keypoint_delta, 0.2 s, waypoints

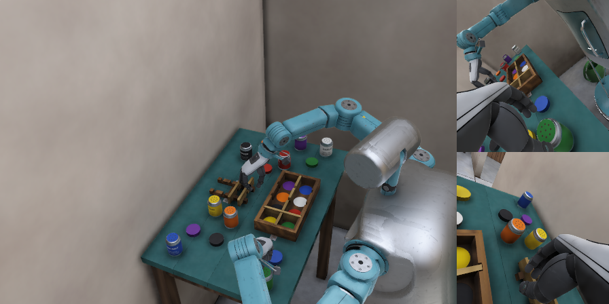R 11 1066 1133, 4 100 0, -98 4 -19, 16, tips 15 31 124, 21 62 126, 4 63 126. L 23 1057 775, 0 100 0, -34 0 -94, 56, tips 15 -11 124, 21 -83 126, 4 -83 125. Base. Camera 2004, -5 62 78, 100 8 0

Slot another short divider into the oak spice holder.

R484503516496501493495499505t500499500i500500499m500500500 L500500500499500496502500504t500500500m500500500 B500500500
